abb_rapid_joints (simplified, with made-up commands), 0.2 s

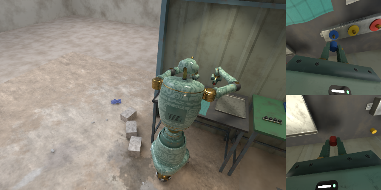R joints 104 51 -89 89 -129 95 -170, 621 -314 147, 30 -1 -95, 0 100 -1, 22. L joints 98 -8 -80 53 107 -103 58, 603 -84 124, 17 -10 -98, 57 82 1, 23. Torso joints 244. Base. Camera -1245 -91 1206, 75 27 -60, 35 -94 2
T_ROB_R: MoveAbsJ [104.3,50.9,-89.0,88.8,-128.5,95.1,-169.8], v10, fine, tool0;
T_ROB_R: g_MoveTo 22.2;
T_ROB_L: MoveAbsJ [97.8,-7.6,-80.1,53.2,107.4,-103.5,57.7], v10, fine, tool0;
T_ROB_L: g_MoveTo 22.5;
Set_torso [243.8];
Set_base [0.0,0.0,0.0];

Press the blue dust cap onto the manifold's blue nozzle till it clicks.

T_ROB_R: g_MoveTo 0.0;
T_ROB_L: MoveAbsJ [94.1,-8.0,-81.2,52.2,103.0,-99.5,55.5], v200, fine, tool0;
T_ROB_L: g_MoveTo 0.0;
Set_base [0.2,0.2,0.0];
